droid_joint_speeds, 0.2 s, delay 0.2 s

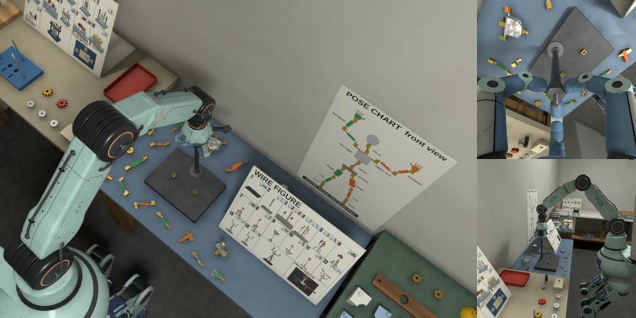R joints 6 30 91 1 49 168, 514 -61 887, -1 -1 -100, -100 -9 1, 25, tips 0 -22 132, 16 10 133, -18 11 133. Torso joints 230. Base. Camera -41 -463 2192, 41 18 -89, 57 -82 9

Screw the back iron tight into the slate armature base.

[0.00, -0.01, 0.01, -0.01, -0.01, -0.95, 0.80, 0.000, 0.000, 0.000, 0.000, 0.000, 0.000, 0.000, 0.000, 0.000, 0.000, 0.000, 0.000, 0.00]
